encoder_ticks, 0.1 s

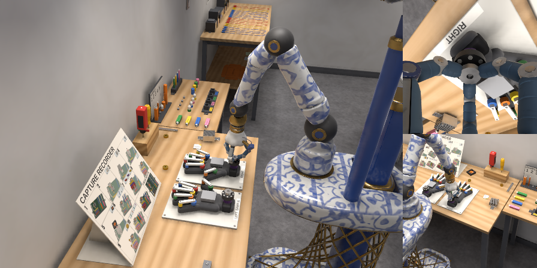R joints 10 27 -11 136 16 18 -53, 360 -112 85, 1 -1 -100, 96 30 0, 20, tips 0 -19 131, 15 11 132, -14 7 131. Torso joints 591. Base. Camera 288 1164 1013, 14 -83 -54, -98 -18 3
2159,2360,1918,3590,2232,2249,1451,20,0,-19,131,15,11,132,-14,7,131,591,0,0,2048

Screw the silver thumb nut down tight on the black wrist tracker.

2073,2366,1826,3597,2354,2263,1651,5,0,-7,123,-1,-2,118,5,-1,117,590,0,0,2048
